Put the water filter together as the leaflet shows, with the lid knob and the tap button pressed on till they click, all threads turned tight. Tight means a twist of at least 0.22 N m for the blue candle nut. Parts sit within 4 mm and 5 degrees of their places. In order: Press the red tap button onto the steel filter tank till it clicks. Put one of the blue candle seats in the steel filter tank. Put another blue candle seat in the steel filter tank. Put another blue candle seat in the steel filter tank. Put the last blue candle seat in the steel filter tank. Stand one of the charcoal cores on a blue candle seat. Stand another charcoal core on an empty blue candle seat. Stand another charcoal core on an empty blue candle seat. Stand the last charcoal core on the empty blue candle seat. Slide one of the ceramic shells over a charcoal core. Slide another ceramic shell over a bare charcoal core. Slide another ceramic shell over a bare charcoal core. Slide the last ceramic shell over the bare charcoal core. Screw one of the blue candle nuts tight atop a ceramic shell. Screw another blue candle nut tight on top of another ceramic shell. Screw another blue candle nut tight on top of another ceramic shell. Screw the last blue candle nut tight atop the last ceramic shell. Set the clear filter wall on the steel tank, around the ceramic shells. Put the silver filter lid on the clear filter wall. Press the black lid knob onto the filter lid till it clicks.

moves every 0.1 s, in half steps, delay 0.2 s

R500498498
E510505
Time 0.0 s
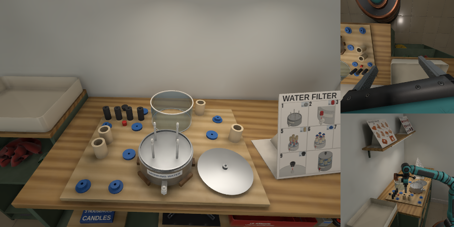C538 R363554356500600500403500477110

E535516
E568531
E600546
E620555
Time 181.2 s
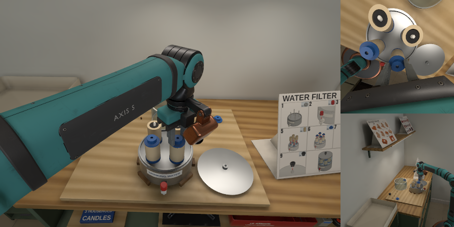C538 R507602345500600500565500576036

R498498496500344500500
R499498496500346500500
R498496498500346500500
R499498498500346500500
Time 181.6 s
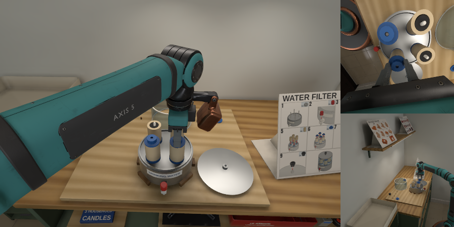C538 R507602345500600499486501599036

R499498497502344501500
R500498497502344501500
R499496498501346502500
R499496498500346500500
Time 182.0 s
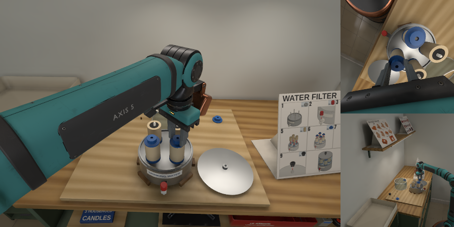C538 R507602345500600499417500556036

R498498499500346500500
R498498496500346500500
R499498496500344500500
R499496497500344500500
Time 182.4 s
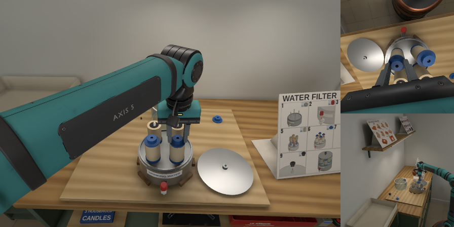C538 R507602345500600500403500476036

R499496497500344500500
R499498499500354500500
R499498498500392500500
hold
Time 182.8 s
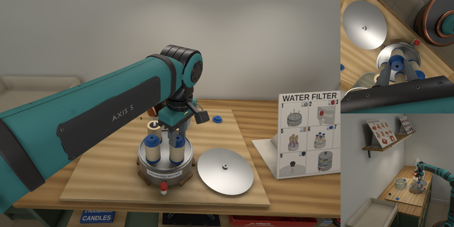C538 R507601345500600500444500417036

hold
R498496498500490500486
hold
hold
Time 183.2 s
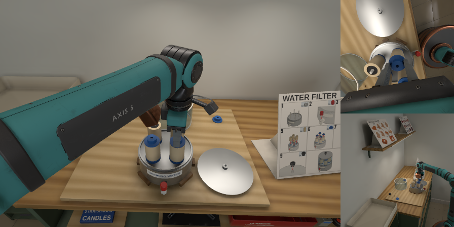C538 R507602345500600500487500401036

hold
R498498498500508500500
R498498498500548500490
R498498498500592500500
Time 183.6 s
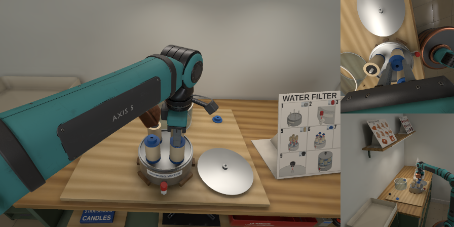C538 R507602345500600500488500401028

R500498498500628500500
R499498498500646500500
R498498496500652500500
R497498497500654500500
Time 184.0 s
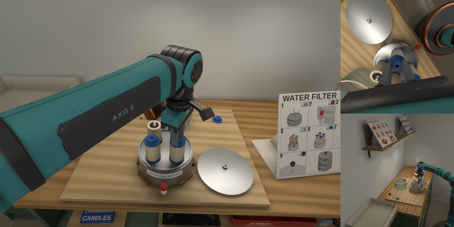C538 R507602345500600500436500423027

R497498498500654500500
R497498496500654500500
R497498497500654500500
R496498496500656500500
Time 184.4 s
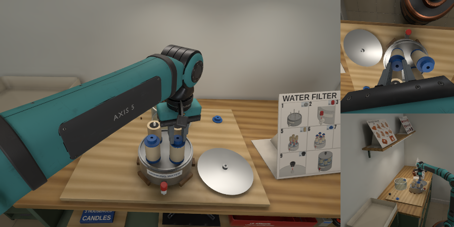C538 R507602345500600499400500495027

R497498496500656500500
R497498497500656500500
R496498498500654500500
R497498497500654500500
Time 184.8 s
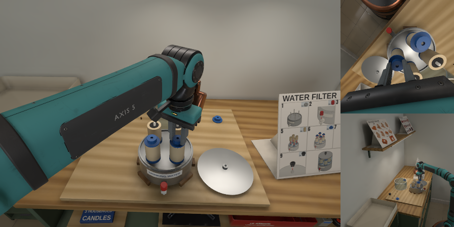C538 R507602345500600500430500571027

R497498498500654500500
R496498499500656500500
R496498497500656500500
R496498498500656500500
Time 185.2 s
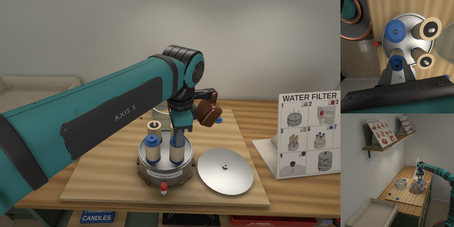C538 R507602345499600500495500600027

R496498499500654500500
R496498500500654500500
R496498498500654500500
R496498499500654500500
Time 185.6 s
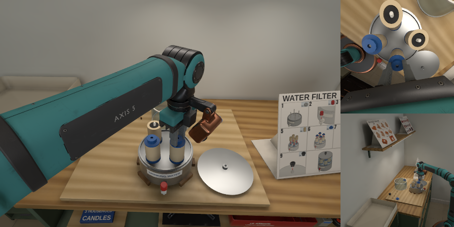C538 R507602345500600500578500563027

R496498498500656500500
R496498499500648500500
R498498500500608500500
R498498500500564500500
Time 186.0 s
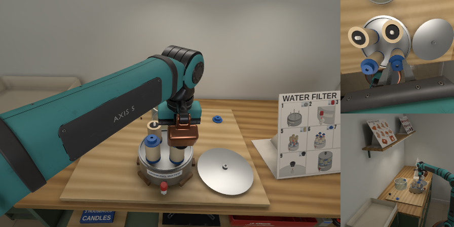C538 R507602345500600500599500485027

hold
hold
hold
hold
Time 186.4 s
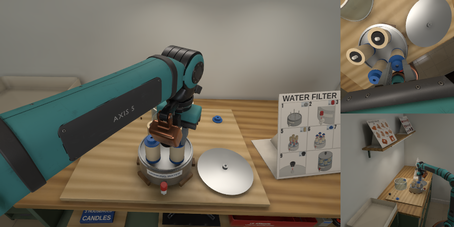C538 R507602345500600500591500458027

R497498499500498500510
R497498499500498500508
hold
R498496496
